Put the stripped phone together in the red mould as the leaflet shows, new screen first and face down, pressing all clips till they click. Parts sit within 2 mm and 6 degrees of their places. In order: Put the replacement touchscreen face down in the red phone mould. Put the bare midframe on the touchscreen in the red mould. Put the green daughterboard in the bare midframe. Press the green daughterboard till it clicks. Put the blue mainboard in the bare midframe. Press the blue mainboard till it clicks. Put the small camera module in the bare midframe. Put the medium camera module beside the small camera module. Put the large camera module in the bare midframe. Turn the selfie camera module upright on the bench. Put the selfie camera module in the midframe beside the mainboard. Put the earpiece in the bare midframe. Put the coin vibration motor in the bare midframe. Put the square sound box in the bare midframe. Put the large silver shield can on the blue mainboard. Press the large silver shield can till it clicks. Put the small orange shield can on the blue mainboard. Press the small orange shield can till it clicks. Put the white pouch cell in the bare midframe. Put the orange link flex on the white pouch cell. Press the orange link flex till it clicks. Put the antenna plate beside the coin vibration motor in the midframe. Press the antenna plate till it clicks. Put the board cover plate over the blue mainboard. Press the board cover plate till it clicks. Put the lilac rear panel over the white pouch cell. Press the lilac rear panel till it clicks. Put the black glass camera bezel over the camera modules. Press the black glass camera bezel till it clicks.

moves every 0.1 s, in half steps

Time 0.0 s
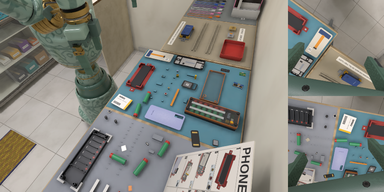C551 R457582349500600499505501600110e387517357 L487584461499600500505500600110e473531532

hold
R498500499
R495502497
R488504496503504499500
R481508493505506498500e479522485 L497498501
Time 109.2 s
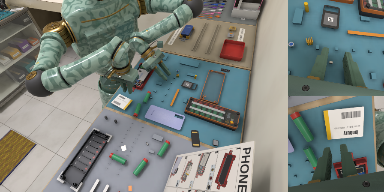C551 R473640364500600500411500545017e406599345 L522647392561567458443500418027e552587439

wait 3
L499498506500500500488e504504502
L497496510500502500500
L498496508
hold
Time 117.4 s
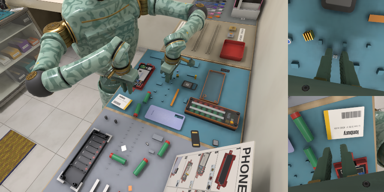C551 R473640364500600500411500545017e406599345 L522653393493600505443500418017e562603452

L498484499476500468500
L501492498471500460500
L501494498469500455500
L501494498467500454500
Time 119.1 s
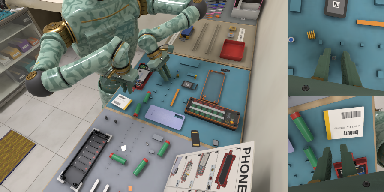C551 R473640364500600500411500545017e406599345 L522652393542586471443500418020e559595447

L498510504
L499510502
L499510502
L499510502
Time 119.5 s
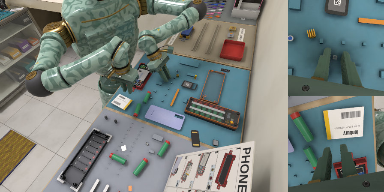C551 R473640364500600500411500545017e406599345 L522653393542586470443500418020e559596447

L499498502
hold
hold
hold
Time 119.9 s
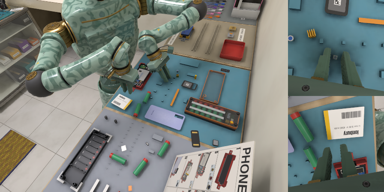C551 R473640364500600500411500545017e406599345 L522653394542586471443500418020e559596447

hold
L500500500
hold
L499498502499502497500
L501498503499502497486
hold
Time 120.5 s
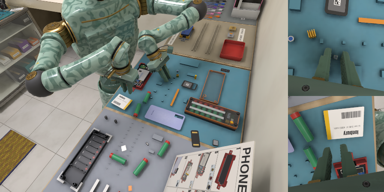C551 R473640364500600500411500545017e406599345 L522653394543585470442500418006e559596447

L499498502
hold
hold
L500498500
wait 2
R476498486500486500500 L499476502
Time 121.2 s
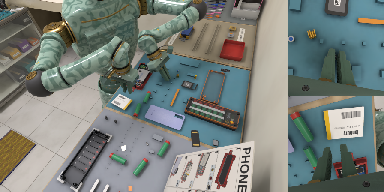C551 R473640364500600500410500544017e406599345 L522653394543586470442500418006e559596447

R452498467500472500500 L497452501500496500500
R427500449500458500500 L482442500500478504500
R412500439498446499500 L465450498500458509500
R403500430499440497500 L448470496498440513500
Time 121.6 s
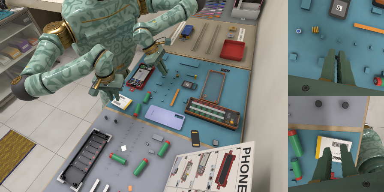C551 R457640353500600500401500512017e391603345 L517642393544587479461498408006e555584444

R401500430500440500500 L437488495497426514500
R402500432500442500500e411526520 L433498495497420514500
R409498436498444499500e421518523 L433502495495420515500
R427500449497454501500e438504520 L432502497493420514500
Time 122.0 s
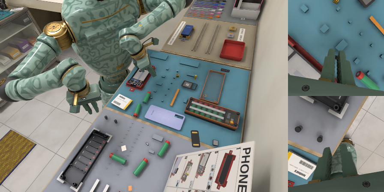C551 R437640339500600501404501471017e371608349 L503642392541591502519493402006e538572432

R448498465497468501500e459498515 L430500496491418513500
R473498482500484500500e480498508 L429500493487418512500
R490500493500494500500 L430502491486420511500
L435508492487424509500
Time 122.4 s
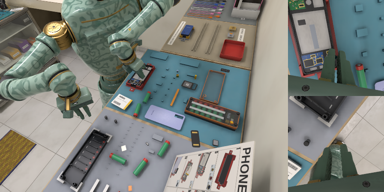C551 R432640336500600500408500460017e365608351 L488642390529595515571489430006e525567427

L441512492487432507500
R501498503 L458522494491452504500
L477526497494474504500
L493520501
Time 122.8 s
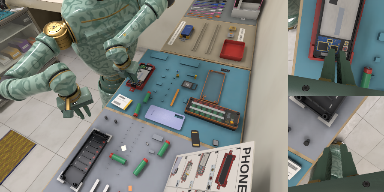C551 R432640336500600500408500460017e365608351 L481647389521596517589488456006e519567424

L499506502499498502500
L499500502
hold
L500500500
L500502500
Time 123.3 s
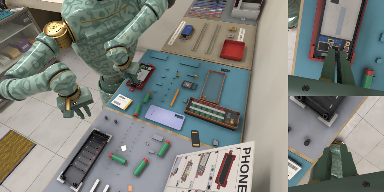C551 R432640336500600500408500460017e365608351 L481647389521596517589489456006e519568424

L498504499
L498506499
L498506499
L500508500
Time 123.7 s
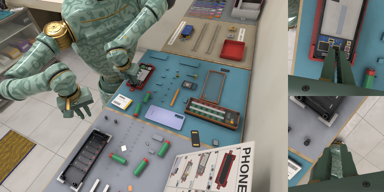C551 R432640336500600500408500460017e365608351 L481649389521596517589489456006e519569423

L500506500
L499504502
L500502504
L499502506
